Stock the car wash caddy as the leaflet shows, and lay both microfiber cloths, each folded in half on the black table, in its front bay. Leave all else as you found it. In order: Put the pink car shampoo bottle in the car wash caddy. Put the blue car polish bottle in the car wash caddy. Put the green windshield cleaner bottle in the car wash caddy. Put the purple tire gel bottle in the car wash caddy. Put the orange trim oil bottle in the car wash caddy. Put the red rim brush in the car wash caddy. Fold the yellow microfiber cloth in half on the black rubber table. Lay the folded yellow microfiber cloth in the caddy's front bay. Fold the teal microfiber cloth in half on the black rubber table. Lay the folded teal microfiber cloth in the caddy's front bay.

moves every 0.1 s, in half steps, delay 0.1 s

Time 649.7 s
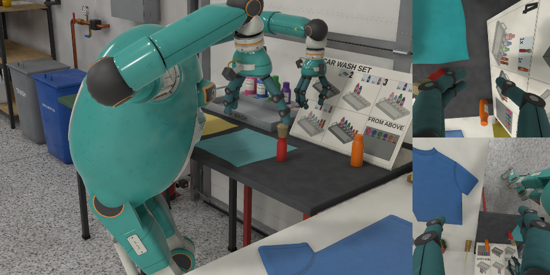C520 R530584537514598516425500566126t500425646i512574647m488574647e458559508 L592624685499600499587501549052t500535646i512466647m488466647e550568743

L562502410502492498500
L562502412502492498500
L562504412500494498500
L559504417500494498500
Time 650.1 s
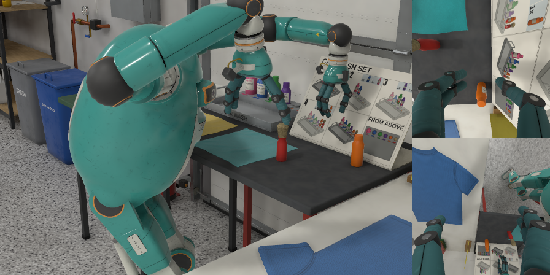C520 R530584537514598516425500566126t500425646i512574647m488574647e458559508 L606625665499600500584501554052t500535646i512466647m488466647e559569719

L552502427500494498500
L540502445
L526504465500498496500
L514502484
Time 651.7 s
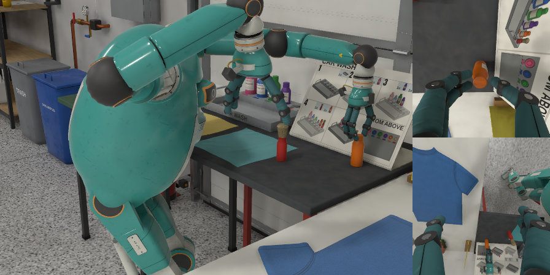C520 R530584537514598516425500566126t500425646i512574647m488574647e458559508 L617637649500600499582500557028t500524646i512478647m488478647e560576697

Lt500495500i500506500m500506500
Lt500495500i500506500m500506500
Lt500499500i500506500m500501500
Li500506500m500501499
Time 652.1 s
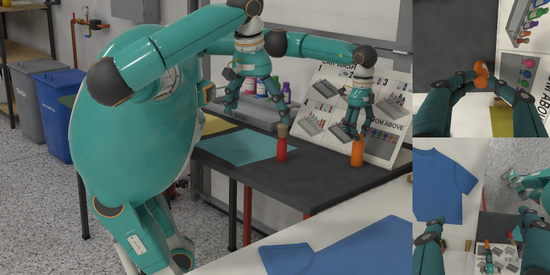C520 R530584537514598516425500566126t500425646i512574647m488574647e458559508 L617637649501600499582500557019t500520646i512485647m488482648e560576697

Li500503500
Lt500488496i500507497m500510497
Lt500479491i500512494m500516494
Lt500479491i500513494m500517494
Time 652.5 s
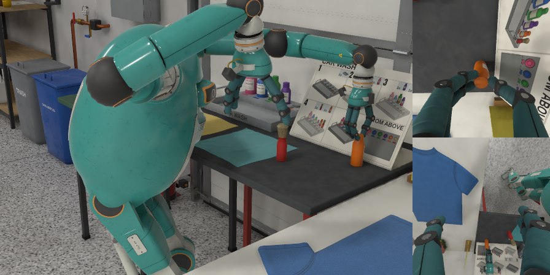C520 R530584537514598516425500566126t500425646i512574647m488574647e458559508 L617637649500600499582500557016t500519646i512488647m488484647e560576698

hold
hold
L500498500m500517493
L500492500
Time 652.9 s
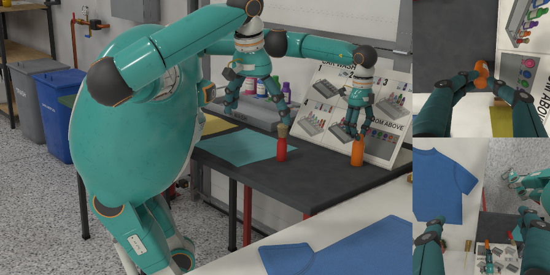C520 R530584537514598516425500566126t500425646i512574647m488574647e458559508 L617637649500600500582500557014t500518645i512488646m488483647e560576698

L500482500
L500470500
L500462500
L500474500t500479490i500514493m500519492
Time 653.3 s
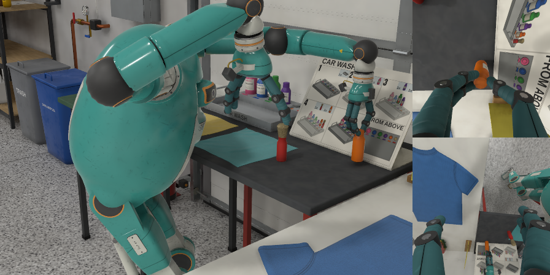C520 R530584537514598516425500566126t500425646i512574647m488574647e458559508 L617631649501600500582500557014t500518645i512489646m488484647e560573698

L500490500t500476489i500516492m500521491
Lt500474487i500518491m500523490
Li500517492
L498498502
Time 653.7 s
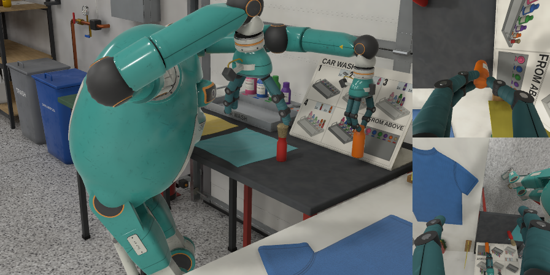C520 R530584537514598516425500566126t500425646i512574647m488574647e458559508 L617630649501600499582500557014t500517645i512489646m488484647e560572697

L489492513500510500500
L477486531500522502500
L462480557500538502500
L448478575500550500500
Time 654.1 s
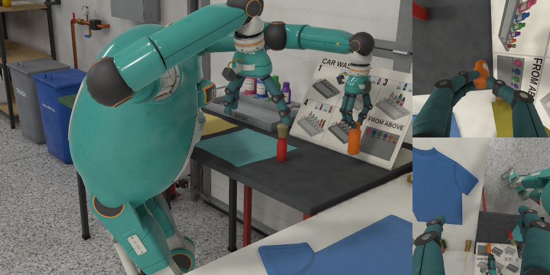C520 R530584537514598516425500566126t500425646i512574647m488574647e458559508 L613627656500600500590500543014t500517645i512489646m488484647e560570709

L440478586500558500500
L436478588500562502500
L436478588498562502500
L436478590498562502500
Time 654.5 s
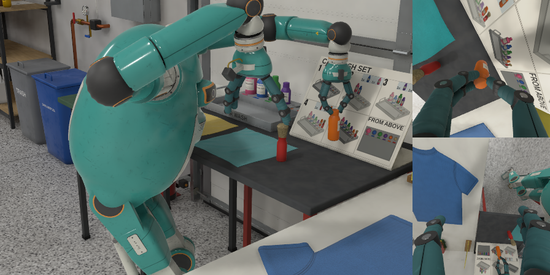C520 R530584537514598516425500566126t500425646i512574647m488574647e458559508 L599622675500600499600500500014t500517645i512489646m488484647e554568735

L436478590500564502500
L436478590500564502500
L438478590500562502500
L438476588500562502500
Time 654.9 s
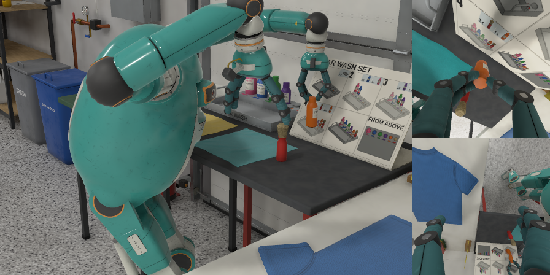C520 R530584537514598516425500566126t500425646i512574647m488574647e458559508 L585617695499600499589500454014t500517645i512489646m488484647e542565755

L443478583502564502500e433478566
L453480578502566502500e436480556
L463482577500568502500e435484550
L471482580500568502500
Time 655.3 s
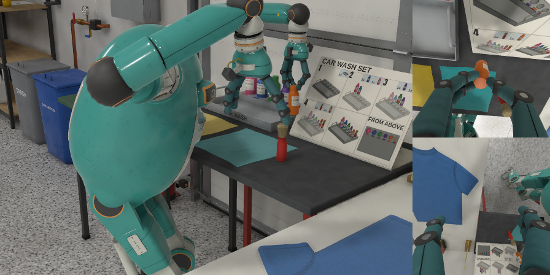C520 R530584537514598516425500566126t500425646i512574647m488574647e458560508 L575613712498600500556501417014t500517645i512489646m488483647e527561769

L480480589500564502500
L487480598502562502500
L502480604502560502500
L515480607502558502500
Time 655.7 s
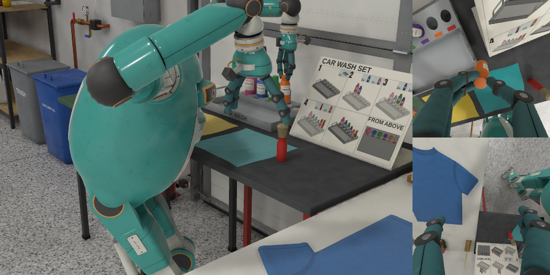C520 R530584537514598516425500566126t500425646i512574647m488574647e458559508 L572608733497600501512501401014t500517645i512489646m488483647e513558776

L528482603500556502500
L538482602502556500500
L546484599502560500500
L548486597502562500500
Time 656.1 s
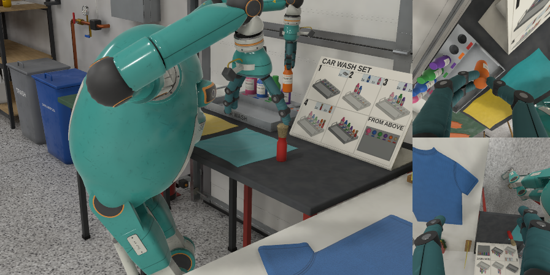C520 R530584537514598516425500566126t500425646i512574647m488574647e458559508 L580605756497600502469501405014t500517645i512489646m488483647e511559777

L542494586502564500500e521500489
L535504574502560500500e519502492
L529516557502544500500
L521530540502528500500
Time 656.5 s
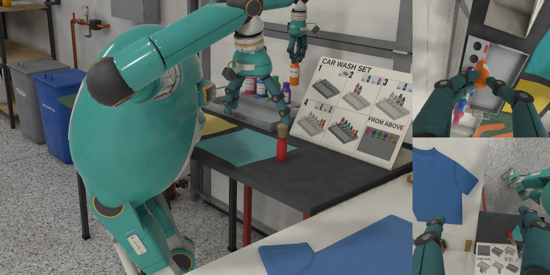C520 R530584537514598516425500566126t500425646i512574647m488574647e458560508 L588606772497600502434500425014t500517645i512489646m488483647e516560776

L515540528
L510550519
L505554511502500500500
L502554504
